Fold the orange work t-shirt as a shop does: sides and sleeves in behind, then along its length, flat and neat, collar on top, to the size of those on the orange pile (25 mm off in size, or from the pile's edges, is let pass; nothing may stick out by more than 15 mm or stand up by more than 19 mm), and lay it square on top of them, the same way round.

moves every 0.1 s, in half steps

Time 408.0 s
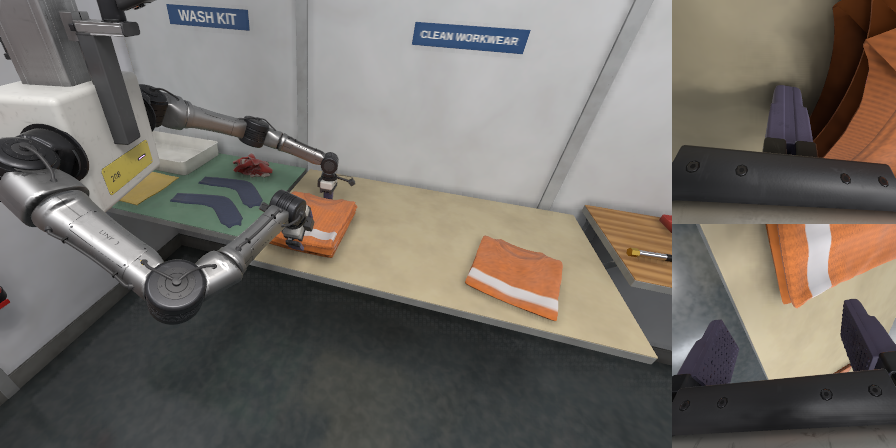C534 R482649455514582556520443579094e431619361 L500688569500600499473499404000e424612567

B498490500
B498491500
B497491500
B497491500
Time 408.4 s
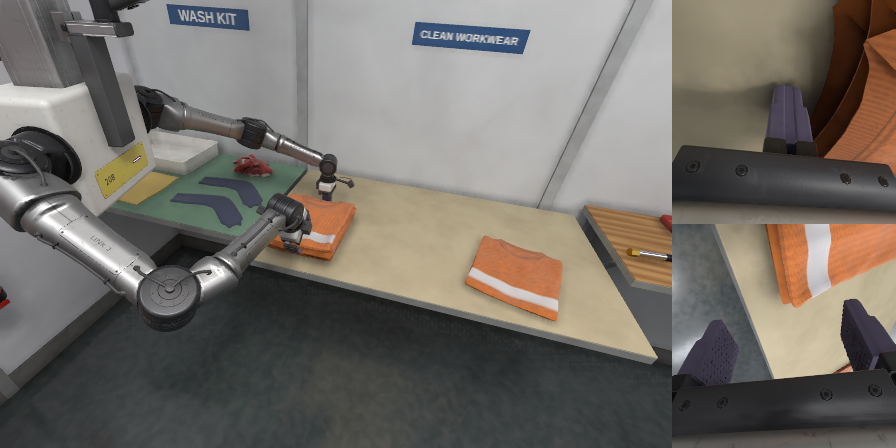C534 R481649451514582555520443579094e430619357 L499688565500600498473498404000e423612562

B498491500
B499492500
B499494500
B498495500
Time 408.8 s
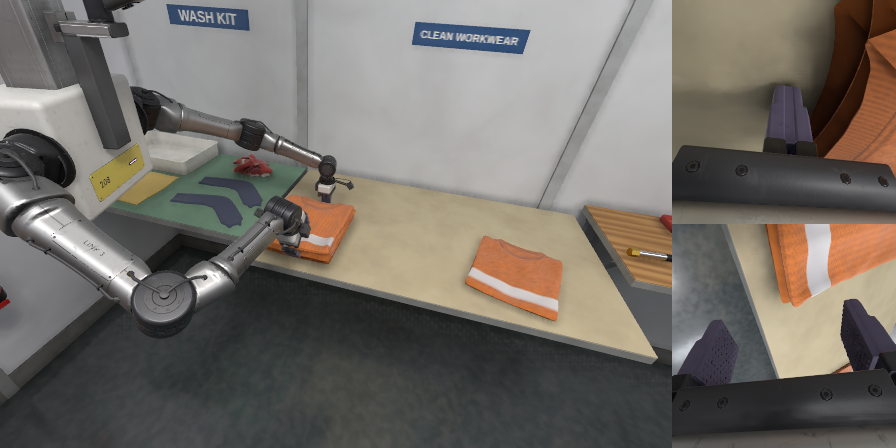C534 R480649447514582555520443580094e429619354 L498688561500600498473498404000e422612559

hold
B500498500
hold
B499499500
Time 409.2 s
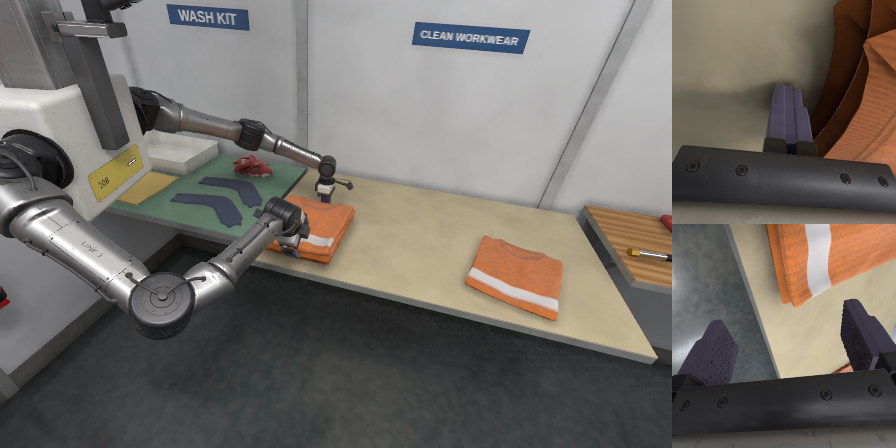C534 R480649446514582555520443580094e429619353 L498688560500600498473498404000e422612558

B499497500
B499495500
B498494500
B498493500
